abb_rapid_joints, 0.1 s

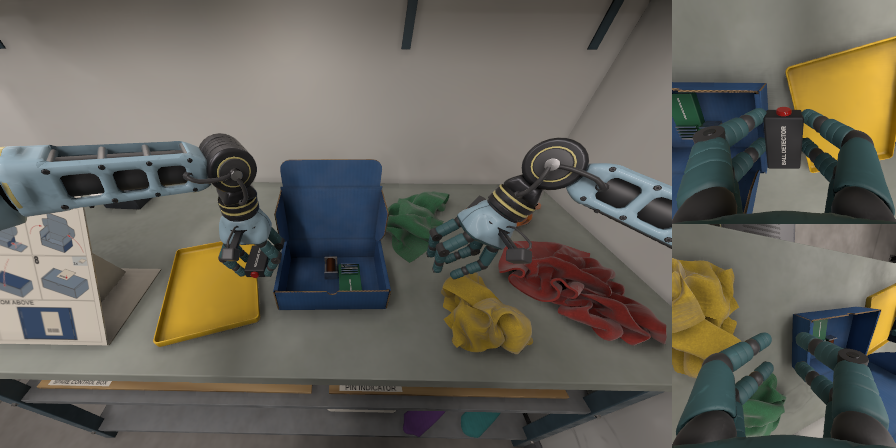R joints 95 66 -86 107 -66 81 131, 451 -203 966, -1 43 -91, -1 90 43, 24, tips 18 -20 131, 19 20 131, -19 20 131, -19 -20 131. L joints 118 40 -115 102 -71 80 147, 471 159 938, 0 1 -100, -2 100 1, 34, tips 18 25 130, 19 -26 131, -19 -25 130, -19 25 130. Torso joints 619. Base. Camera 138 0 1328, 76 0 -65, 0 -100 0
T_ROB_R: MoveAbsJ [95.1,66.0,-85.5,107.2,-66.3,81.5,130.9], vmax, fine, tool0;
T_ROB_R: g_MoveTo 24.5;
T_ROB_R: Set_thumb [18.5,-20.5,131.3];
T_ROB_R: Set_index [18.6,20.2,130.8];
T_ROB_R: Set_middle [-18.6,20.3,130.8];
T_ROB_R: Set_ring [-18.6,-20.0,130.8];
T_ROB_L: MoveAbsJ [118.1,39.5,-115.2,101.9,-70.7,80.3,146.8], vmax, fine, tool0;
T_ROB_L: g_MoveTo 34.1;
T_ROB_L: Set_thumb [18.4,24.7,129.9];
T_ROB_L: Set_index [18.6,-25.6,130.7];
T_ROB_L: Set_middle [-18.6,-25.1,130.5];
T_ROB_L: Set_ring [-18.6,25.2,130.5];
Set_torso [619.4];
Set_base [0.0,0.0,0.0];

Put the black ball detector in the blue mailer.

T_ROB_R: MoveAbsJ [95.0,66.0,-85.5,107.3,-66.3,81.4,130.8], vmax, fine, tool0;
T_ROB_R: g_MoveTo 24.4;
T_ROB_R: Set_thumb [18.4,-19.8,131.0];
T_ROB_R: Set_index [18.6,20.8,131.2];
T_ROB_R: Set_middle [-18.6,20.1,131.1];
T_ROB_R: Set_ring [-18.6,-20.1,130.8];
T_ROB_L: MoveAbsJ [115.1,27.2,-112.2,95.6,-68.9,78.3,152.4], vmax, fine, tool0;
T_ROB_L: g_MoveTo 19.2;
T_ROB_L: Set_thumb [18.4,10.7,125.5];
T_ROB_L: Set_index [18.6,-1.5,122.0];
T_ROB_L: Set_middle [-18.6,-1.1,121.7];
T_ROB_L: Set_ring [-18.6,2.1,122.0];
Set_base [0.0,0.1,0.0];
